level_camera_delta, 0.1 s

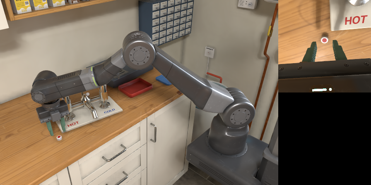R -347 659 793, 0 100 0, 85 0 53, 39. Camera 708, -1 52 85, 100 2 0

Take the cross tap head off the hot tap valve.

R501446510500500500534
